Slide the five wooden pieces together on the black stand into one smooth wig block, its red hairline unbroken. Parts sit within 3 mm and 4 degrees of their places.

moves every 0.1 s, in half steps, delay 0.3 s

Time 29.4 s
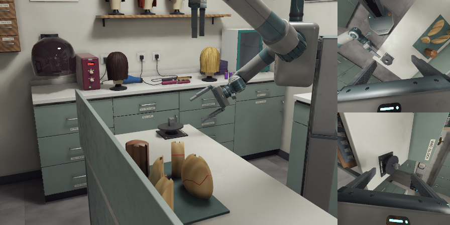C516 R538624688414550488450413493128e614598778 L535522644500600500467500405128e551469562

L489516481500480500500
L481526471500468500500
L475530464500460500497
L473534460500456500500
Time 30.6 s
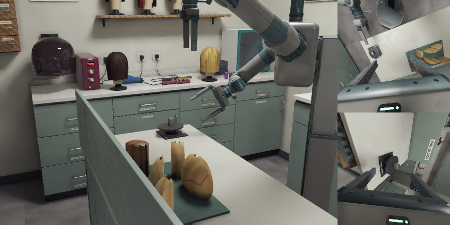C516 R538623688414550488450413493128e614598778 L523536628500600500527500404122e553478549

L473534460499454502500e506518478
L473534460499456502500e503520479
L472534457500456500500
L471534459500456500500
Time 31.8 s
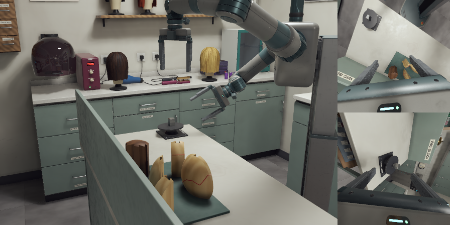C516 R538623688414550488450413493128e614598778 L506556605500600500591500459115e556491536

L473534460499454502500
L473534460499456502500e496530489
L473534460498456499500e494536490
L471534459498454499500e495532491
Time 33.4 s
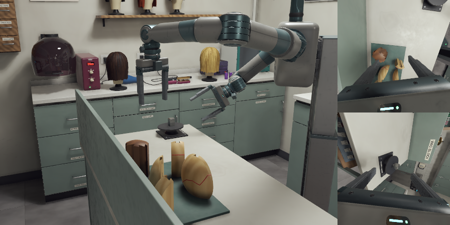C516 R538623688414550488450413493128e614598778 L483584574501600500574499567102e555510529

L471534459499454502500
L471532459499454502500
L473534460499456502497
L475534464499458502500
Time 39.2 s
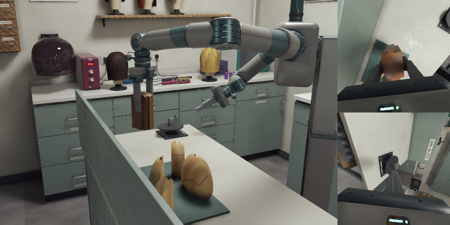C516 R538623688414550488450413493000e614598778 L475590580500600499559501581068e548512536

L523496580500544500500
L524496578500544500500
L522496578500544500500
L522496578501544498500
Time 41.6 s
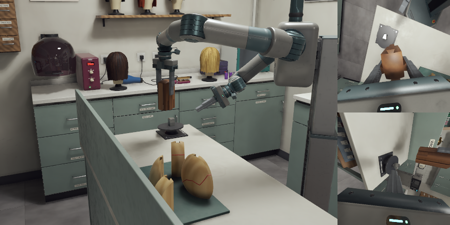C516 R538623688414550488450413493000e614599778 L497594665500600500573500431068e525509586

L520504568500540500500
L519512558500534500500
L515518547500526500500
L510530529502516501500
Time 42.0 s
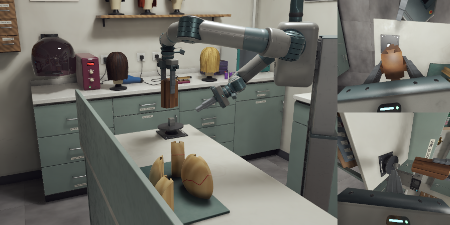C516 R538623688414550488450413493000e614599778 L500595678500600500552500414068e524511598

L506536514502510501500
L505536504
L504534500
L503530499e497514514
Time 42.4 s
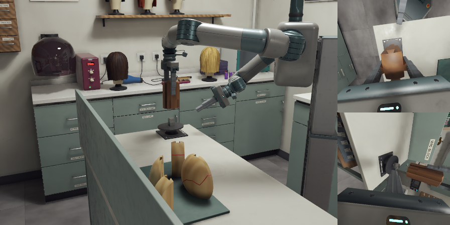C516 R538623688414550488450413493000e614599778 L502600685500600500540500409068e523515604

L502524501e498512513
L503514499
L503504499500500500500
hold
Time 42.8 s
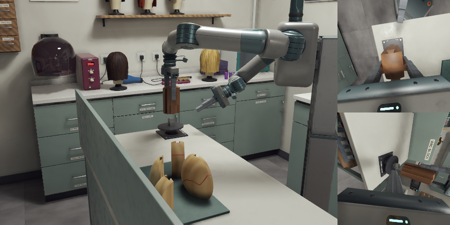C516 R538623688414550488450413493000e614598778 L502607685500600500540500408068e523518605

hold
hold
hold
hold
L503496499
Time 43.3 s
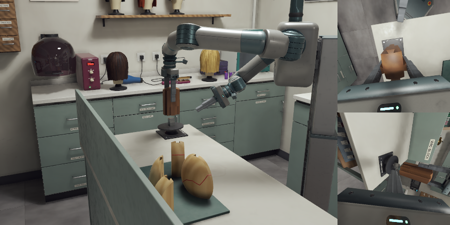C516 R538623688414550488450413493000e614599778 L502608685500600500540500408068e523518605

L504498497
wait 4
L501500498
L500504500
L500508500
L500508500
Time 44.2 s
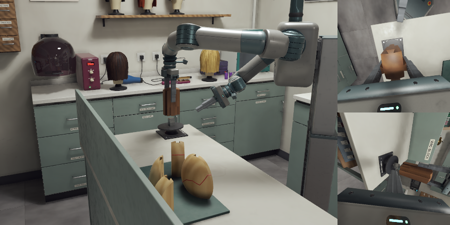C516 R538623688414550488450413493000e614599778 L502608685500600500540500408068e523519605

L500510500
L500508500
L502508501
L503508499
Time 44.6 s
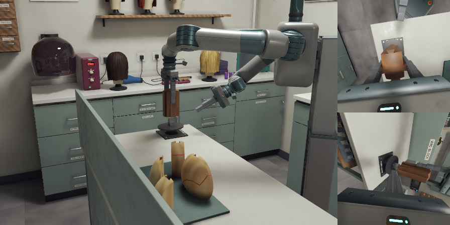C516 R538623688414550488450413493000e614599778 L501610685500600500540500408068e522520605

L503510499
L503510499
L503510499
L503508499
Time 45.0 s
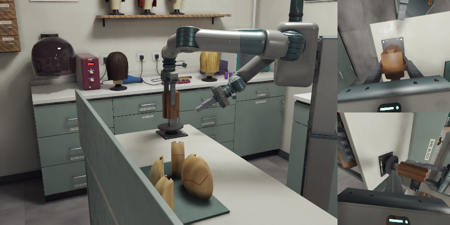C516 R538623688414550488450413493000e614599778 L501613685500600500540500408068e522522606

L503508499
L503508499
L503510499
L503510499
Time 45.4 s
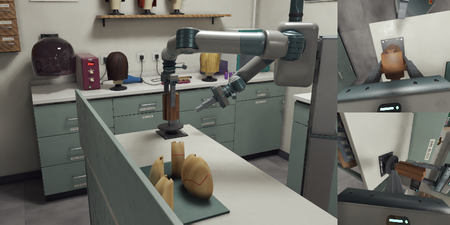C516 R538623688414550488450413493000e614599778 L501615685500600500540500408068e522523606

L503510499
L503508499
L503508499
L503508499
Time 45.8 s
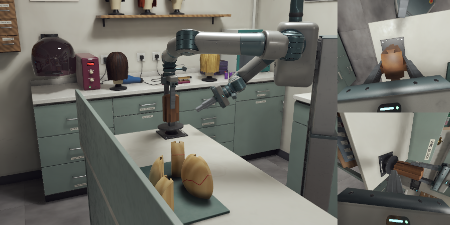C516 R538623688414550488450413493000e614599778 L501618685500600500540500408068e522525606

L503510499
L503510499
L503510499
L502508501
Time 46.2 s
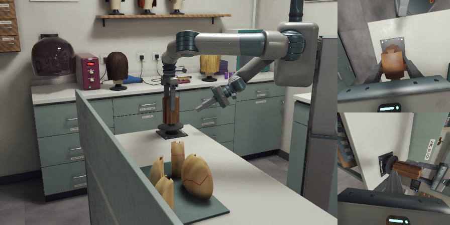C516 R538623688414550488450413493000e614599778 L501620685500600500540500408068e522526606

L502508501
L504508500
L504510500
L503508499
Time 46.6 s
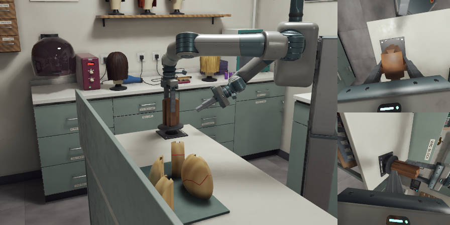C516 R538623688414550488450413493000e614599778 L501623685500600500540500408068e522528607

L503504499
hold
hold
L503498499500500500520
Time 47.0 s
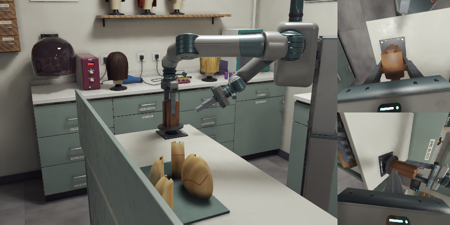C516 R538623688414550488450413493000e614599778 L501625685500600500540500408068e522529607

hold
hold
hold
L503494499
L503472499
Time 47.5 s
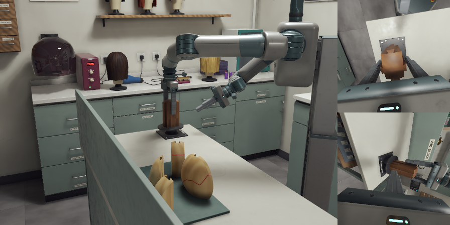C516 R538623688414550488450413493000e614599778 L501625685500600500540500408088e522529607

L503442499
L503412499
L502396496e503440493
L502402487500496500500
L501422474498490499500
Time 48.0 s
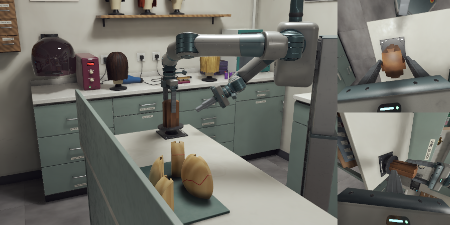C516 R538623688414550488450413493000e614599778 L501619685500600500540500408088e522524606

L502450454498480499500
L499468437500470500500
L501484420500462500500
L500492409500458500500
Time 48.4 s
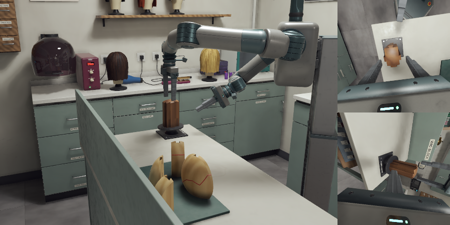C516 R538623688414550488451413493000e614598778 L501603682500600500543500410088e523515601

L500496404500456500500
L501498402500456500500e515496418
L500498404500456500500e519494420
L500498404498454499500e521498421
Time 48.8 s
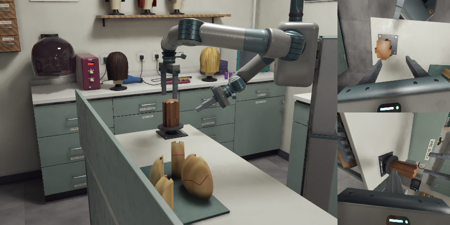C516 R538623688414550488450413493000e614598778 L500600668500600500563500423088e525513586

L500498404498454499500e523498425
L501498402498456499500
L501498402500456500500
L500496404500456500500
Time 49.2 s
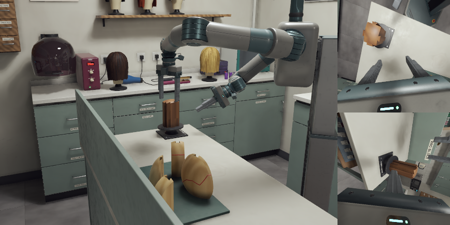C516 R538623688414550488451413493000e614598778 L500600650500600500583500444088e529512570

L500498404500456500500
L500498404498454499500
L500498404498454499500e536506435
L500496404500456500497e540502435
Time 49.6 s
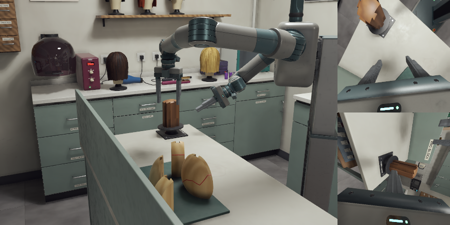C516 R538623688414550488450413493000e614599778 L500600632500600500595500469088e535513555

L502496405500456500500
L502498405500456500500
L499498406498456499500
L499498406498456499500
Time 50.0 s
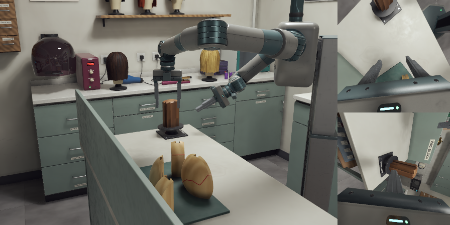C516 R538623688414550488450413493000e614598778 L499600615500600500600500497085e543514542

L499496406498454499500
L502496405499454502500
L502496405499456502500e548510452
L502496405499456502500
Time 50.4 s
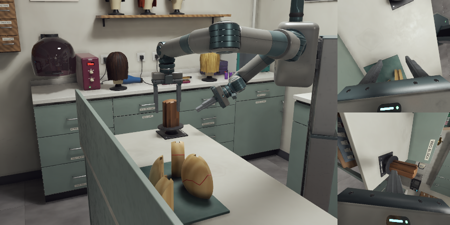C516 R538623688414550488450413493000e614598778 L498600597500600500597499525085e552517530

L500496404498456499500
L500498404498454499500
L499498406498456499500
L499498406499456502500
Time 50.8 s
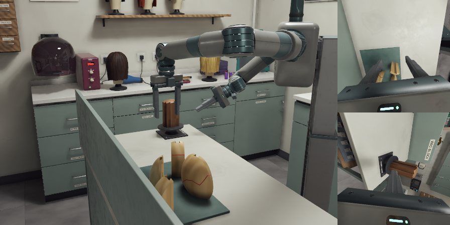C516 R538623688414550488450413493000e614598778 L498600579500600500585500552085e561519521

L502496405499456502500
L502496405500454500500
L502496405500454500500
L499498406498456499500
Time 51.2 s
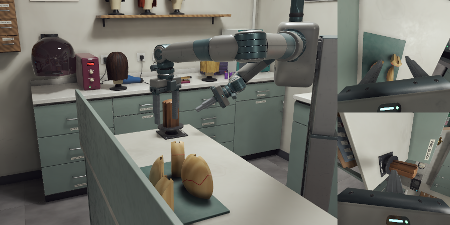C516 R538623688414550488450413493000e614598778 L497600562500600500567500574085e570523515

L500498404497456501500
L500498404497456501500
L502496405497456501500
L502496405500456500500
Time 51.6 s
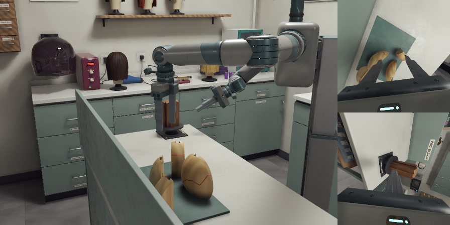C516 R538623688414550488450413493000e614598779 L497600544500600501543499590085e576526511

L501496407500456500500
L499498406500454500500
L499496406497454501500
L500496404497456501497
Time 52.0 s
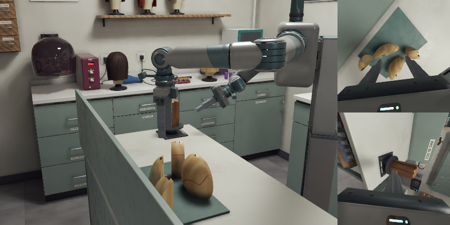C516 R538623688414550488450413493000e614598779 L497599526500600501517499599085e580528508

L500496404497456501500
L502496405498456499500e488492507
Re501498498 L501496407498456499500e482488509
L499498411497458501500e480488515
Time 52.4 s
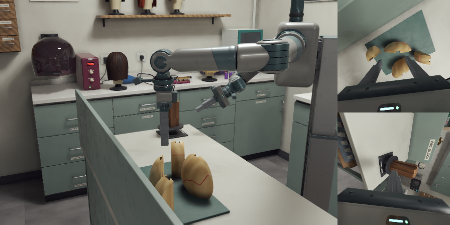C516 R538623688414550488450413493000e614598779 L496599509500600501488499599085e581528508

L499500420497462501500
L500504431497466501500
L503516448497476501500
L504532464497484501500
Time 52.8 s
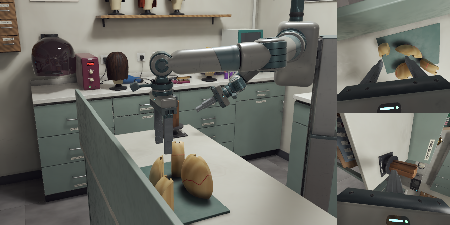C516 R538624688414550488450413493000e614598779 L495600492500600501461499592082e578526509

L502540481499492502500
L503544495
L503540499500498500500
L504532502
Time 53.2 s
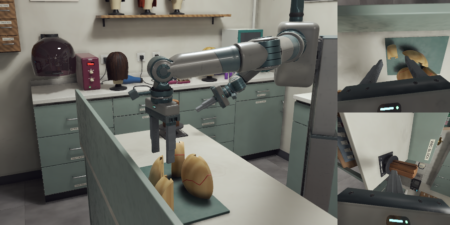C516 R538623688414550488450413493000e614598779 L495604482500600500448500585082e575527511

L504518502
hold
hold
hold
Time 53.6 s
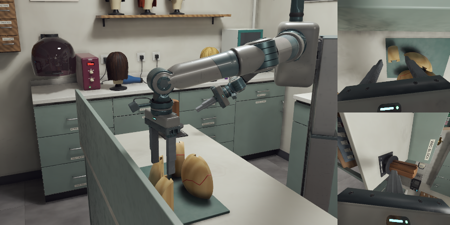C516 R538623688414550488450413493000e614598779 L495611482501600500447500585082e573528512

hold
hold
L503496504
L504494506
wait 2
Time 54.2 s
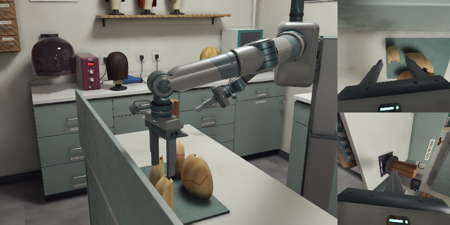C516 R538623688414550488450413493000e614598779 L495612482500600500447500585082e574529512

L504496502
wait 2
L504518500499502502500
L504542495
L504568495500502500500
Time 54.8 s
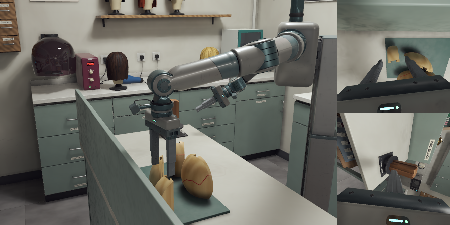C516 R538623688414550488450413493000e614598779 L495612482500600500447500585082e574528512

L504580497500502500500
L503578499
L504570500
L504554502
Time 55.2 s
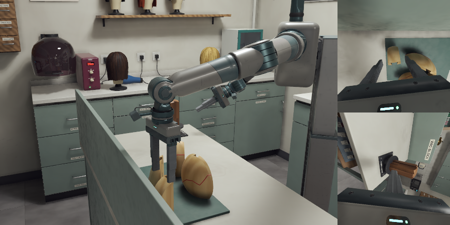C516 R538623688414550488450413493000e614598779 L495620481500600500448500585082e571531514

L505542503
L504532502
L504524502
L504514502
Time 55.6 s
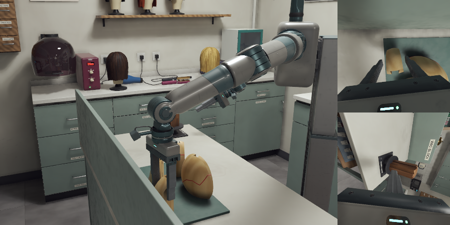C516 R538623688414550488450413493000e614598779 L495633481500600500448500586082e567536516

R502498501
hold
L503496504500500500460
L504496502500500500460
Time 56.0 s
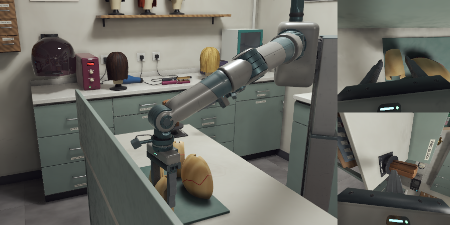C516 R538623688414550488450413493000e614598779 L495638481500600500448500586082e566538517

L503496504500500500460
L504496502500500500487
hold
hold
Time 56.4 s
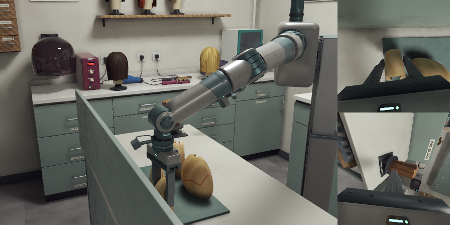C516 R538623688414550488450413493000e614598779 L495638481500600500448500586051e566538518

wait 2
L504468502
L504436502
L504400502
L505378503
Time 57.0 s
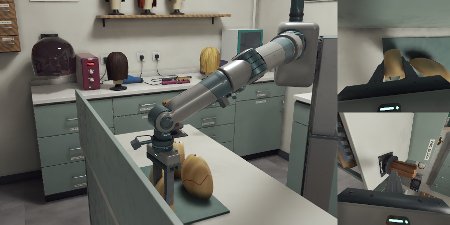C516 R538623688414550488450413493000e614598779 L495638481500600500448500586052e566538517

L505366504
L505364504
L504368506
L503374512
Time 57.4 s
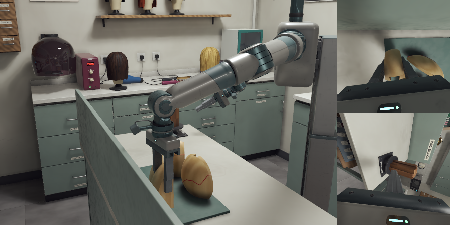C516 R538623688414550488451413493000e614598779 L495620481500600500448500586052e573530512

L502388528
L502406546
L502430570500502500500
L501450589
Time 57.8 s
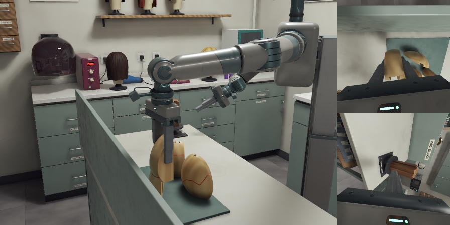C516 R538623688414550488450413493000e614598779 L495597482500600500448500586052e577526510

L500468611500504500500
L500480624
L498488632
L499492635503502499500e486488511
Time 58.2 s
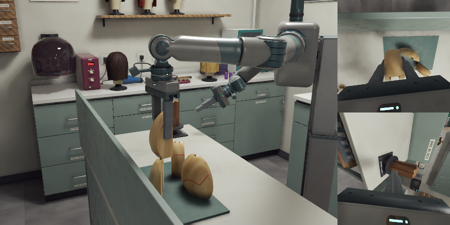C516 R538623688414550488450413493000e614598779 L495585495500600500449500586052e580525509

L499492635e478484514
L499490635503504499500e472482517
L499490635e465484521
L499492635e458480526
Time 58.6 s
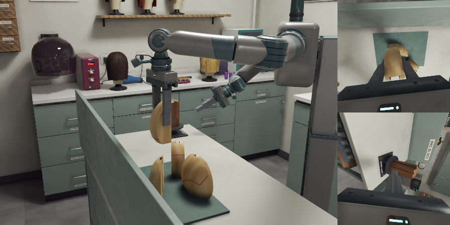C516 R538623688414550488450413493000e614598779 L494584518500600499450501587052e578524509

L499492635502502501500e451476532
L500492633502504501500
L499490635
L500490633
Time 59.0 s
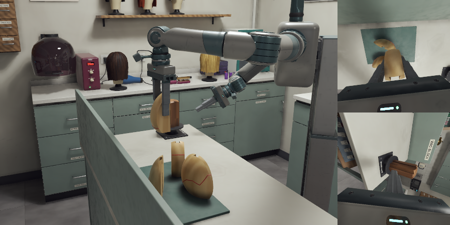C516 R538623688414550488450413493000e614598778 L493582542500600499451501587052e572521513

L498490632501502498500
L498490632500504500500e436470558
L500492633e435468564
L500490633e436472569
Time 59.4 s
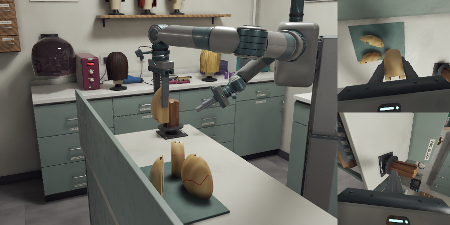C516 R538623688414550488450413493000e614599778 L493581567500600500453500588052e562517521

L500490633502502501500e435476575
L498490632502504501500e437476579
L498490632e438474586
L499490631e440476591
